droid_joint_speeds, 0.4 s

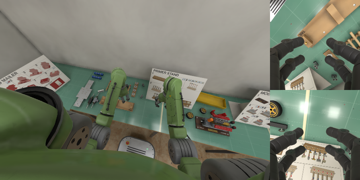R joints -15 -24 65 70 123 143 37, 434 -103 169, -1 -1 -100, -20 98 -1, 38, tips 18 -27 147, 18 27 146, -18 27 147, -18 -27 147. L joints -1 -39 75 75 59 -147 -74, 402 189 191, 0 0 -100, 71 71 0, 37, tips 18 26 146, 18 -27 147, -18 -27 147, -18 27 146. Torso joints 820. Base. Camera 99 17 852, 50 13 -85, 26 -97 0

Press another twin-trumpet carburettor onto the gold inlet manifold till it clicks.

[-0.41, 0.66, -0.38, -0.50, 0.28, -0.39, -0.43, 0.70, 0.000, 0.000, 0.000, 0.000, 0.000, 0.000, 0.000, 0.000, 0.000, 0.000, 0.000, 0.000, 0.00, 0.00, 0.00, 0.00, 0.00, 0.00, 0.00, 0.71, 0.000, 0.000, 0.000, 0.000, 0.000, 0.000, 0.000, 0.000, 0.000, 0.000, 0.000, 0.000, 0.000, 0.000, 0.000, 0.000]
